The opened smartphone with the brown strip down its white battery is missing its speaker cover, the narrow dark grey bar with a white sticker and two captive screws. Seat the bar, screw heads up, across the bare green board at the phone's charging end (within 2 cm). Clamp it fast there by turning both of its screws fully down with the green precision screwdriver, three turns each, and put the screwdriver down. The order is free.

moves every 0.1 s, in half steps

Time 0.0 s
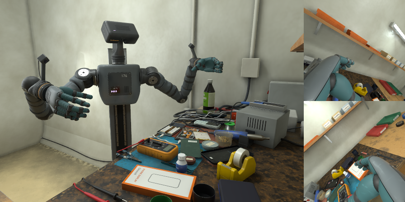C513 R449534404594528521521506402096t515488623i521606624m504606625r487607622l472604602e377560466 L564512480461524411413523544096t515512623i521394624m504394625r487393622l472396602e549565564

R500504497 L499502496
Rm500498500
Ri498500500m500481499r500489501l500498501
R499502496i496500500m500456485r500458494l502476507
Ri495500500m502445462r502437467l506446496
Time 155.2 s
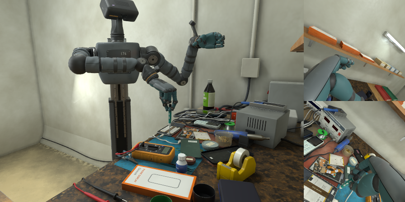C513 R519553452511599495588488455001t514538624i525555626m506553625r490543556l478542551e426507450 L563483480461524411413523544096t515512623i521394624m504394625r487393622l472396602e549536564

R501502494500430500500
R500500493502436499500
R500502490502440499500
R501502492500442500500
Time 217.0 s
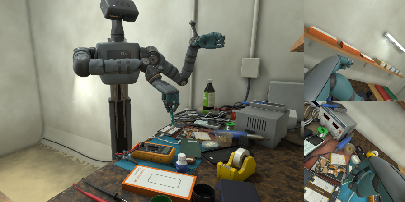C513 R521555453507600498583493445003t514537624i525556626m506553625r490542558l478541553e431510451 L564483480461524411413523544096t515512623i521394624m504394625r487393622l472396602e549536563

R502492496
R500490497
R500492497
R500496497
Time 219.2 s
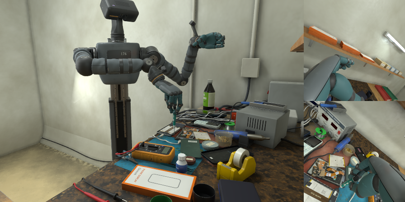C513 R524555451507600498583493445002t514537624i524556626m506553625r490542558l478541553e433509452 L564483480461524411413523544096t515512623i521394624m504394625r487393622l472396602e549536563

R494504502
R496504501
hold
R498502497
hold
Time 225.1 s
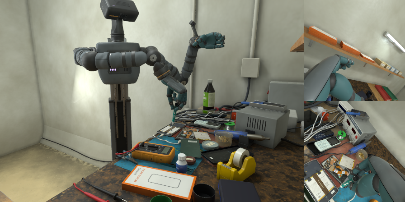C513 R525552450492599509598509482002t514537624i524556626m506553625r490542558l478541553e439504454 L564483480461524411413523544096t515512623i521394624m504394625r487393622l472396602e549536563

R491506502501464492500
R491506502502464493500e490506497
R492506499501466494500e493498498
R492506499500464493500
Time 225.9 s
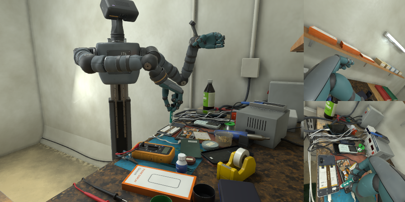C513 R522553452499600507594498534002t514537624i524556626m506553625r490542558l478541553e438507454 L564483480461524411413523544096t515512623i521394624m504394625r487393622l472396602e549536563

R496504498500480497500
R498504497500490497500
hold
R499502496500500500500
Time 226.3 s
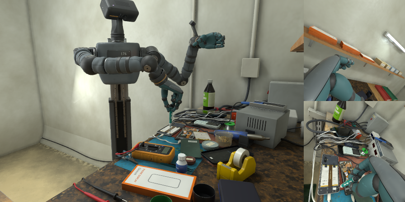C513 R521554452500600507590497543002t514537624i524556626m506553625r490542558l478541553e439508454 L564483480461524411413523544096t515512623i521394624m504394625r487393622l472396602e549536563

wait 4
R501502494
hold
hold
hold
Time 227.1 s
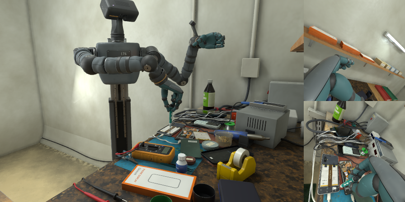C513 R521553452500600507590497543002t514537624i524556626m506553625r490542558l478541553e439508454 L564483480461524411413523544096t515512623i521394624m504394625r487393622l472396602e549536563

R502506499
R503510498
R503512498
R500512497e498494497
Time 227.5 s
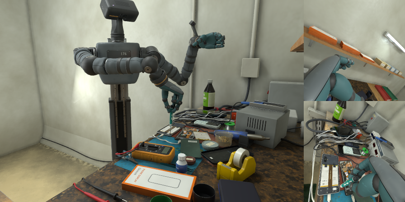C513 R522555453500600507590497543002t514537624i524556626m506553625r490542558l478541553e439509455 L564483480461524411413523544096t515512623i521394624m504394625r487393622l472396602e549536563

R499510496
hold
Rt500506498i499495498
Rt500507498m500497499r500500499l500501499
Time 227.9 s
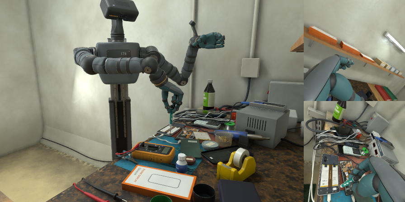C513 R522555453500600507590497543002t514538624i525555626m506553625r490542558l478541553e439508454 L564483480461524411413523544096t515512623i521394624m504394625r487393622l472396602e549536563

R499506496r500501499
R499502496t500507498r500501498
R499498496l500500499
R499494496t500506498m500498499
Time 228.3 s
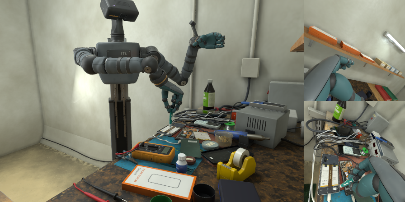C513 R521555452500600507590497543002t514538624i525555626m506553625r490543556l478541551e439508454 L564483480461524411413523544096t515512623i521394624m504394625r487393622l472396602e549536563

R499492496t500505499i498497499r500500501l501500500
Rr500499501l501500501
hold
Rr500499501
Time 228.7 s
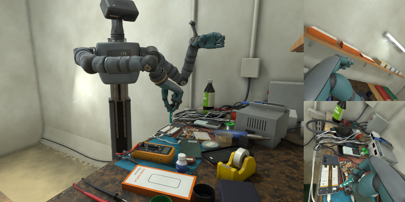C513 R521553452500600507590497543002t514537624i524556626m506553625r490542558l478541552e439507454 L564483480461524411413523544096t515512623i521394624m504394625r487393622l472396602e549536563

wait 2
R501506494
R500510493
R500512493
R501512494
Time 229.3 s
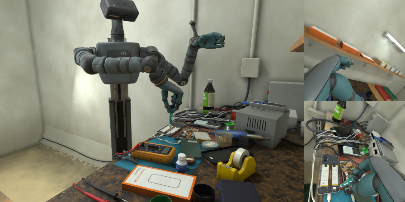C513 R521555452500600507590497543002t514537624i524556626m506553625r490542558l478541552e439508454 L564483480461524411413523544096t515512623i521394624m504394625r487393622l472396602e549536563

R499510496
R499506496
Rt500506498i499495498
Rt500507497r500501500
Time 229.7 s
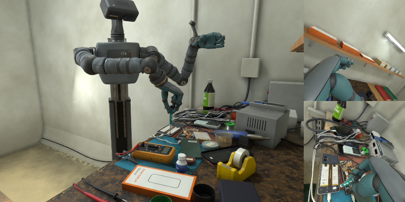C513 R521555452500600507590497543002t514537624i524556626m506553625r490542558l478541552e439508455 L564483480461524411413523544096t515512623i521394624m504394625r487393622l472396602e549536563

R499506496500504500500t501508497m500497499r500501499
R499506496498528501500r500501498l500500499
R496506495500554503500
R495506496500566500500
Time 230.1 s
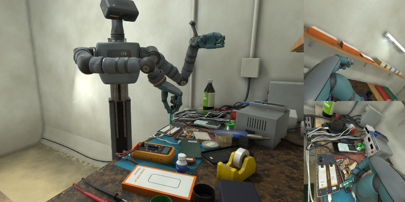C513 R521555452501600506597498523002t514538624i524556626m506553625r490543557l478541551e434507452 L564483480461524411413523544096t515512623i521394624m504394625r487393622l472396602e549536563

R495506496500568500500
R496506498502566499500
R497506500502566499500e492472496 Le497504500
R494506499500568500500
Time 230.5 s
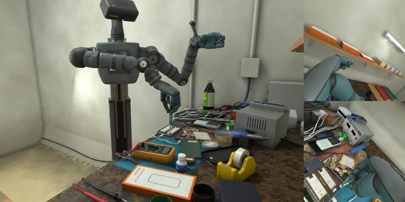C513 R521555452504600505597497474002t514538624i524555626m506553625r490543556l478541551e429501450 L564483480461524411413523544096t515512623i521394624m504394625r487393622l472396602e549536563

R496506498500568500500e516496505 Le496506501
R497506500500568500500e524522509
R497504500500570500500e534540515
R497504500500572500500
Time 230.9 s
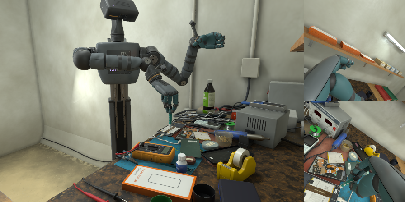C513 R520555452506600502572497431002t513538624i524555625m506554625r490543556l478541551e433505452 L564483480461524411413523544096t515512623i521394624m504394625r487393622l472396602e549536563

R497506500500572500500
R497506500500570500500
R498504501501568502500
R498504501500546503500
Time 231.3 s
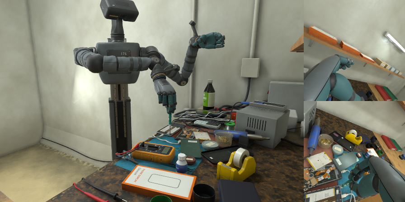C513 R520555452506600499528497404002t513538624i524555625m506554625r490543556l478541551e444507457 L564483480461524411413523544096t515512623i521394624m504394625r487393622l472396602e549536563

R497506500498520501500
hold
hold
R499496496t503507498i499496499m500495498
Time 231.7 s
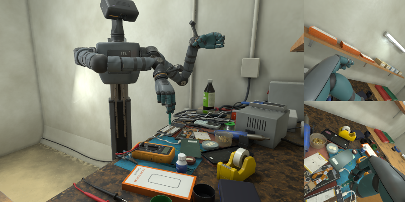C513 R520555453506600497519496402002t513538624i524555625m506554625r490543556l478541551e447507458 L564483480461524411413523544096t515512623i521394624m504394625r487393622l472396602e549536563

R500488497500492500500e498486497
R500490497502458499500t502506499i499496499m500496498e469482479
R499498496502424499500t500505498i498495498m500499499e438488464
R498502491502408499500t500506498r500500501l501500501
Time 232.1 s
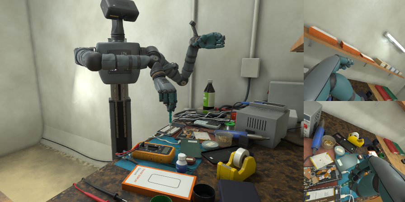C513 R520553453506600500547497412002t515538624i525556626m506553625r490543556l478541551e439505454 L564483480461524411413523544096t515512623i521394624m504394625r487393622l472396602e549536563

R500502493500404500500t500507498i498494498m500498499
R502502496500408500500t501508498e451494482
R505502496502414499500r500500499e469472489
R504502495502420499500l500500499e485464494
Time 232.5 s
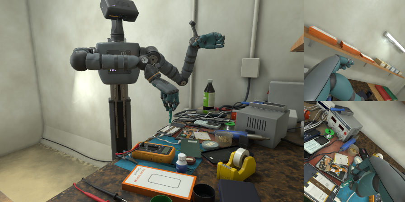C513 R520554452504600504593498462002t515538624i524556626m506553625r490543557l479541552e429503450 L564483480461524411413523544096t515512623i521394624m504394625r487393622l472396602e549536563

R502500493499428498500
R502502493499432498500
R503502498502430499500
R503506498500428500500
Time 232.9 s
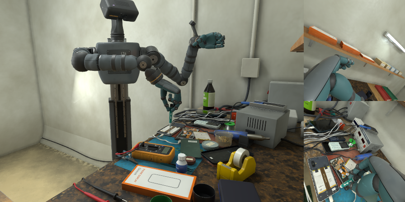C513 R521553452502600507599497514002t515538624i524556626m506553625r490543556l478541551e431506451 L564483480461524411413523544096t515512623i521394624m504394625r487393622l472396602e549536563

R503506498499436498500
R503504498499462498500
R499502496
R498502494500498500500
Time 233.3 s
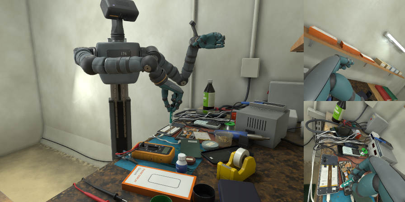C513 R521554452501600507590496543002t515538624i524556626m506553625r490543556l478541551e439508454 L564483480461524411413523544096t515512623i521394624m504394625r487393622l472396602e549536563

hold
hold
R503506498t499505498i499495498m500499499
R502510499r499500501l500500501
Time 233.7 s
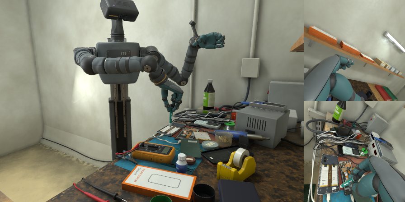C513 R521554452501600507590496543002t515538624i524556626m506553625r490543556l478541551e439509454 L564483480461524411413523544096t515512623i521394624m504394625r487393622l472396602e549536563

R500512497
R499512496
Rt502505499m500497500r500500501l501500501
hold
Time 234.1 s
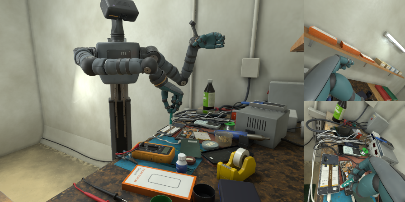C513 R521555452501600507590496543002t514538624i524555626m506554625r490542557l478541552e439509455 L564483480461524411413523544096t515512623i521394624m504394625r487393622l472396602e549536563

R501506494t502506498m500497499
Rt501507498i498495499
Rt501508497i498494498m500497498r500500499l500500499
Rt501508498r500500498
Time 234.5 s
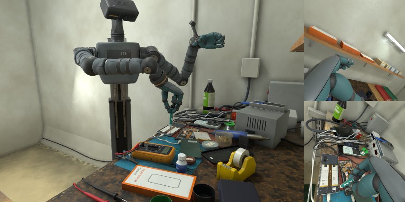C513 R522555452501600507590496543002t515538624i524556626m506553625r490542558l479541553e439509455 L564483480461524411413523544096t515512623i521394624m504394625r487393622l472396602e549536563

R500502497
R500498497r500501499l500500499
R499494496t501507498i499495498m500498499
R499492496t501505499m500499500
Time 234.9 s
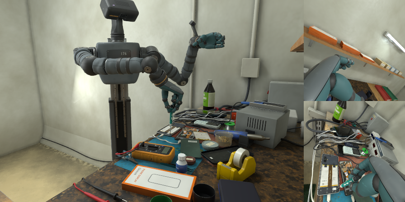C513 R522554452501600507590496543002t514538624i524555626m506553625r490543556l478541551e439509455 L564483480461524411413523544096t515512623i521394624m504394625r487393622l472396602e549536563

Rr500499501l501500501
Rt501505498
Rr500499502
hold
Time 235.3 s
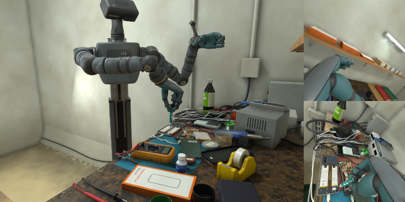C513 R521554452501600507590496543002t515537624i524555626m506553625r490542558l479541552e439509454 L564483480461524411413523544096t515512623i521394624m504394625r487393622l472396602e549536563

hold
R500506493
R499510488
R500512490
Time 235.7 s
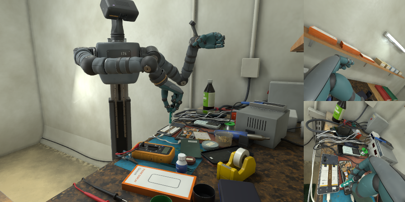C513 R521554452501600507590496543002t515537624i524555626m506553625r490542558l479541552e439509455 L564483480461524411413523544096t515512623i521394624m504394625r487393622l472396602e549536563

R501512494t501506499m500498499r500500499
hold
Rt501507498
R499506496r500501499
hold
R499504496t501508498i498494499m500497499l500500499
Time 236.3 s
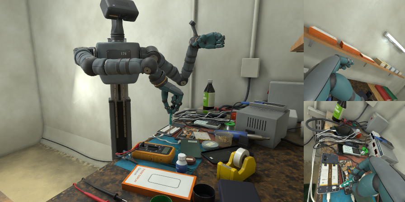C513 R521555452501600507590496543002t515538624i524555626m506553625r490543557l479541552e439510455 L564483480461524411413523544096t515512623i521394624m504394625r487393622l472396602e549536563

R499500496i498494498r500500499
R501496494
R501494494
R500494497
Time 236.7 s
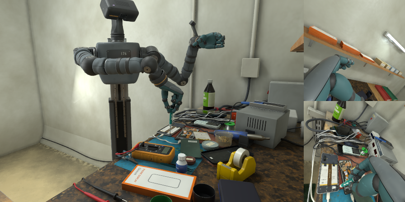C513 R521554451501600507590496543002t515538624i524555626m506553625r490543557l478541551e439509455 L564483480461524411413523544096t515512623i521394624m504394625r487393622l472396602e549536563

R500496497
hold
hold
hold
R500506497
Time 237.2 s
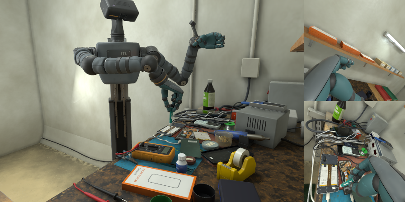C513 R521553451501600507590496543002t515538624i524556626m506553625r490543556l478541551e439509455 L564483480461524411413523544096t515512623i521394624m504394625r487393622l472396602e549536563

R502510499
R502514499
R500512497
R499508496
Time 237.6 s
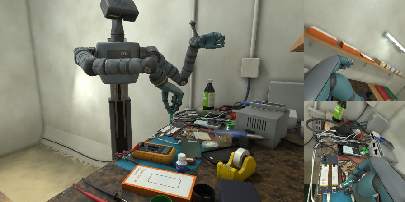C513 R522555452501600507590496543002t515538624i524555626m506553625r490543556l478541551e439510455 L564483480461524411413523544096t515512623i521394624m504394625r487393622l472396602e549536563

R499506496
hold
hold
R498506494498528501500e469486483
R498506494500558503500t500508497m500498499l500501500
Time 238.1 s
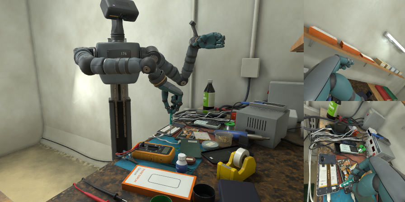C513 R521555451501600506595497530002t514538624i524555626m506553625r490543556l478541551e437509454 L564483480461524411413523544096t515512623i521394624m504394625r487393622l472396602e549536563

R494506495500568500500
R495506496502566499500
R494506499502566499500e477470490
R494506499502566499500
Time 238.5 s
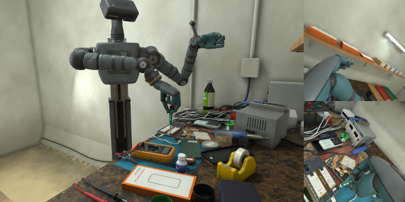C513 R521555452504600505598497481001t514538624i524555626m506553625r490543556l478542551e429503450 L564483480461524411413523544096t515512623i521394624m504394625r487393622l472396602e549536563

R494506499500566500500
R496506498500568500500e516492505
R497506500500570500500e524520509
R497506500500570500500e531542514
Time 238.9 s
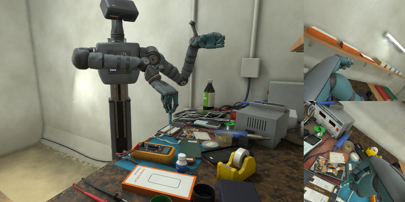C513 R520555452506600502576497436001t513538624i524555625m506554625r490543556l478542551e431503451 L564483480461524411413523544096t515512623i521394624m504394625r487393622l472396602e549536563

R496506498500570500500
R496504501500572500500
R497506502500570500500t504507498i499496499
R498506501500568500500
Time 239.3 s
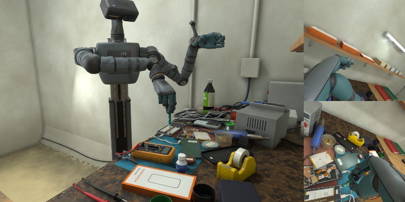C513 R519555452507600499534496406002t512538624i524554626m506554625r490543556l478542551e441507455 L564483480461524411413523544096t515512623i521394624m504394625r487393622l472396602e549536563

R497504500500548500500
hold
Rm500495498
hold
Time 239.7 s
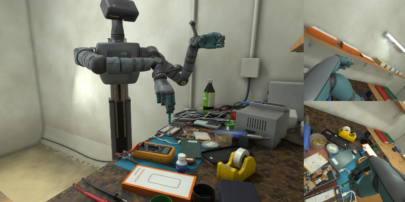C513 R519555452507600497520496402002t513538624i524555626m506554625r490543556l478542551e445508458 L564483480461524411413523544096t515512623i521394624m504394625r487393622l472396602e549536563

hold
R499496498501498502500m500497498
R497484500501492502500t504506498
R494482499500470500500l501499500
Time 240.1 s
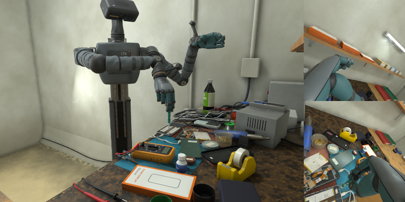C513 R519553453506600498526497403002t515538624i524555626m506553624r490543556l478542551e445507457 L564483480461524411413523544096t515512623i521394624m504394625r487393622l472396602e549536563

R490492503502448499500m500498499l501499501
R485498504502436499500t501506499r500500501
R485500504500432500500e439490473
R488500504500432500500m501499500
